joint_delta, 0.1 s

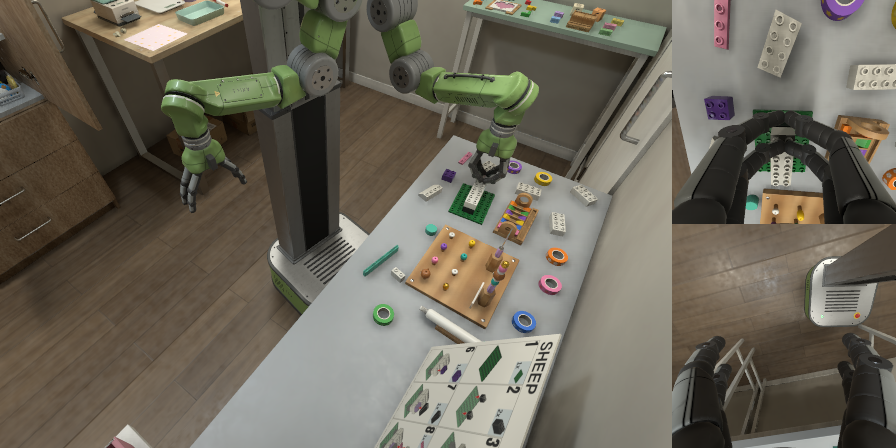R joints 98 -68 76 92 136 125 -53, 49 -406 103, 0 0 -100, 0 100 0, 126, tips 18 -74 147, 18 74 147, -18 74 147, -18 -74 147. L joints -1 -4 26 87 53 -139 -109, 466 194 62, 1 0 -100, 95 31 1, 0, tips 19 7 146, 18 -6 146, -18 -4 143, -18 8 142. Torso joints 832. Base. Camera 774 -641 786, -48 43 -76, 67 74 0

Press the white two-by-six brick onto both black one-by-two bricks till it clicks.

R498500500501500500502500 L497503493495492507497500t500498499i500504498m500497502r500503503 B500500500
